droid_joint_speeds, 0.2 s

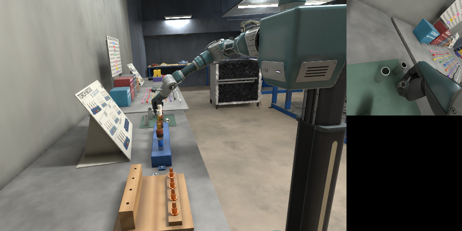R joints 71 82 -101 82 -132 43 -101, 485 -595 823, 1 0 -100, 63 -77 1, 7, tips 15 30 125, 16 60 126, 6 44 74, -10 40 66, -21 39 59. Torso joints 704. Base. Camera 471 667 1180, -6 -96 -29, -100 8 -5

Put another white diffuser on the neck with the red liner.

[0.00, 0.00, 0.00, 0.00, 0.00, 0.00, 0.00, 1.00, 0.000, 0.020, -0.009, 0.000, -0.020, -0.008, 0.000, 0.000, -0.013, 0.000, -0.001, -0.015, -0.001, 0.001, -0.015, 0.000, 0.000, 0.000, 0.00]
